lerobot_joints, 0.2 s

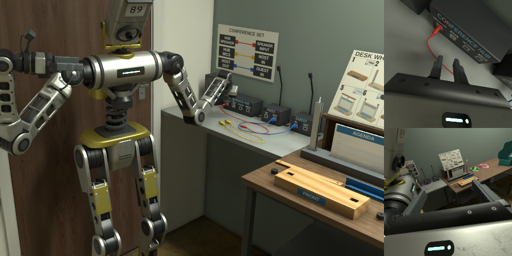R joints 20 48 49 124 -45 91 -15, 265 -276 454, 30 95 -7, 95 -30 4, 110. L joints 1 25 105 100 -16 -89 12, -90 707 77, -30 50 -81, 85 53 1, 26. Torso joints 461. Base. Camera 1496 -778 737, -74 58 -35, 61 80 3
{"right_j1.pos": 20.0, "right_j2.pos": 47.5, "right_j3.pos": 48.7, "right_j4.pos": 123.7, "right_j5.pos": -44.6, "right_j6.pos": 90.6, "right_j7.pos": -15.3, "right_grip.pos": 100, "left_j1.pos": 0.6, "left_j2.pos": 24.8, "left_j3.pos": 104.7, "left_j4.pos": 100.1, "left_j5.pos": -15.7, "left_j6.pos": -88.9, "left_j7.pos": 12.3, "left_grip.pos": 23, "t1.pos": 461.5, "forward.pos": 0.0, "left.pos": 0.0, "turn_left.pos": 0.0}

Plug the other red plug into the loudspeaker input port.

{"right_j1.pos": 20.0, "right_j2.pos": 47.5, "right_j3.pos": 48.8, "right_j4.pos": 123.7, "right_j5.pos": -44.6, "right_j6.pos": 90.6, "right_j7.pos": -15.3, "right_grip.pos": 100, "left_j1.pos": 6.4, "left_j2.pos": 24.6, "left_j3.pos": 97.9, "left_j4.pos": 100.8, "left_j5.pos": -26.4, "left_j6.pos": -91.9, "left_j7.pos": 22.9, "left_grip.pos": 23, "t1.pos": 461.5, "forward.pos": 0.0, "left.pos": 0.1, "turn_left.pos": 0.0}
